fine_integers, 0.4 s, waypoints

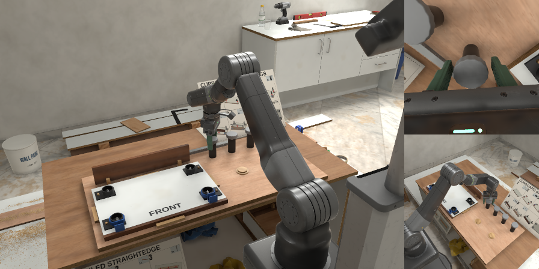R 709 -24 906, 0 0 -100, -77 63 0, 64. Base. Camera -508 520 1671, 81 -33 -48, -39 -92 -3
70947,-2425,90610,-13458,28344,-11,6382,0,0,0

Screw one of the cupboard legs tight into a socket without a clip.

71043,-2420,90611,-13459,28347,-7,3882,2,6,0
